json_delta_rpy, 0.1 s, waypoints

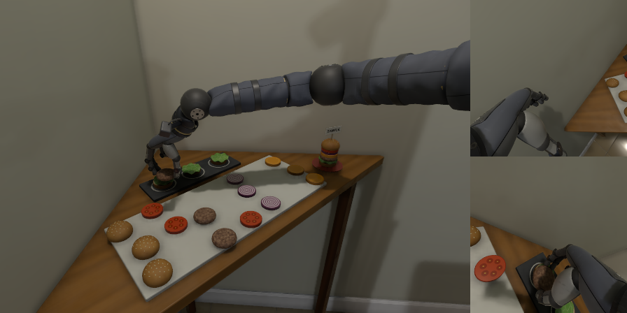R 726 -226 64, 0 0 -100, 100 4 0, 48, tips 15 13 125, 24 76 125, 6 76 125, -10 41 62, -21 40 55. L 587 228 325, 0 0 -100, -100 0 0, 96, tips 15 12 123, 21 -106 124, 4 -106 125, -13 -107 122, -28 -104 102. Camera 292 272 443, 36 -80 -47, -91 -40 -1

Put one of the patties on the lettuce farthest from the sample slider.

{"right": {"position": {"x": 21.3, "y": -8.9, "z": -10.5}, "rotation": {"roll": 0.0, "pitch": 0.1, "yaw": 0.0}, "grip": 0.35, "thumb": {"thumb_x": 0.3, "thumb_y": 3.7, "thumb_z": 0.0}, "index": {"index_x": -0.4, "index_y": -2.7, "index_z": -0.8}, "middle": {"middle_x": 0.0, "middle_y": -1.8, "middle_z": -0.5}, "ring": {"ring_x": -0.1, "ring_y": -0.8, "ring_z": 0.3}, "little": {"little_x": 0.3, "little_y": 0.1, "little_z": -0.1}}, "left": {"position": {"x": -0.2, "y": -0.6, "z": 0.2}, "rotation": {"roll": 0.0, "pitch": 0.0, "yaw": -0.2}}}
